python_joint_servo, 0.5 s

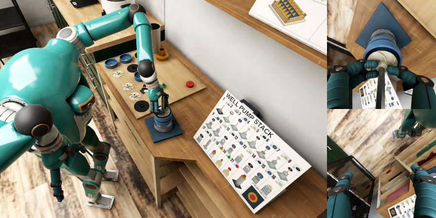R joints -14 104 61 126 -57 108 138, 254 -360 1135, 0 -1 -100, 0 100 -1, 126, tips 0 -75 146, 12 74 147, -12 74 147. L joints 108 54 -96 114 -102 58 155, 482 68 938, 31 -15 -94, 39 92 -2, 15, tips 0 19 130, 12 -15 130, -12 -13 130. Torso joints 469. Base. Camera 558 -613 1730, -7 66 -75, 99 10 -1
right.servo_j([-0.239, 1.823, 1.059, 2.198, -0.989, 1.885, 2.414])
right.gripper.move(0.126)
right.move_thumb(0.000, -0.075, 0.146)
right.move_index(0.012, 0.074, 0.147)
right.move_middle(-0.012, 0.074, 0.147)
left.servo_j([1.891, 0.943, -1.684, 1.981, -1.776, 1.013, 2.699])
left.gripper.move(0.015)
left.move_thumb(0.000, 0.019, 0.130)
left.move_index(0.012, -0.015, 0.130)
left.move_middle(-0.012, -0.013, 0.130)
torso.move(0.469)
base.move(0.000, 0.000, 0.000)

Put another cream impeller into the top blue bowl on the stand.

right.servo_j([-0.238, 1.823, 1.060, 2.198, -0.988, 1.885, 2.415])
left.servo_j([1.872, 0.936, -1.691, 1.982, -1.806, 1.004, 2.715])
left.gripper.move(0.012)
left.move_thumb(0.000, 0.017, 0.129)
left.move_index(0.012, -0.013, 0.129)
left.move_middle(-0.012, -0.012, 0.130)
